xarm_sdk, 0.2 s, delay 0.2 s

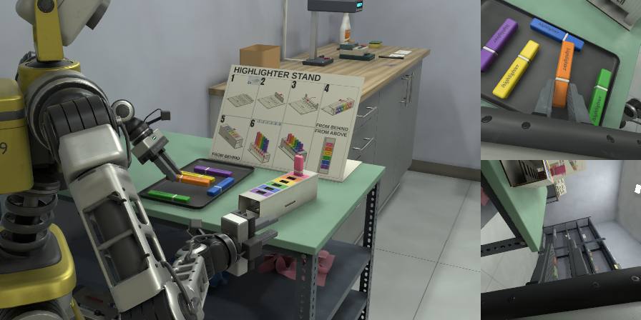R 423 -106 917, 92 39 0, 0 -1 100, 22. L 360 317 895, 53 -38 -76, -59 -80 -2, 21. Base. Camera -81 -1064 1434, 39 86 -33, 91 -41 1
right.set_servo_cartesian([423.1, -105.7, 917.1, 89.8, -0.3, 112.7])
right.set_gripper_position(169)
left.set_servo_cartesian([360.0, 317.1, 894.5, -178.6, -40.5, -37.4])
left.set_gripper_position(161)
base.move(0.0, 0.0, 0.0)

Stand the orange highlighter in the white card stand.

right.set_servo_cartesian([423.0, -105.6, 916.8, 89.8, -0.3, 112.7])
left.set_servo_cartesian([370.5, 270.0, 949.9, -176.4, -23.3, -62.0])
left.set_gripper_position(0)
